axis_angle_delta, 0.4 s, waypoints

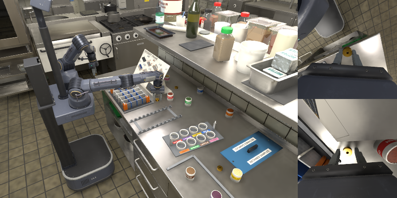R 653 -279 15, 0 0 -100, 87 -49 0, 46. L 285 225 117, 0 -1 -100, 50 86 0, 29. Base. Camera -63 -1446 1009, 39 71 -59, 88 -48 0

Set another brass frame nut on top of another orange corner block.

right position: 0.0 0.0 0.0; rotation: 0.52 -0.10 -0.85 0.2; gripper: 2.3
left position: 0.0 0.0 0.0; gripper: 2.1
base: 0.0 0.0 0.0
